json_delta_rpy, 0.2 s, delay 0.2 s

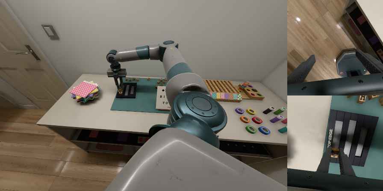R 602 -449 65, 0 0 -100, -83 -56 0, 23. L 579 219 263, 0 0 -100, 0 -100 0, 128. Base. Head -55 46. Camera 102 -67 591, 40 -57 -72, -82 -57 0

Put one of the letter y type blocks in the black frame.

{"right": {"position": {"x": -0.7, "y": 0.2, "z": -11.7}, "grip": 0.13}}
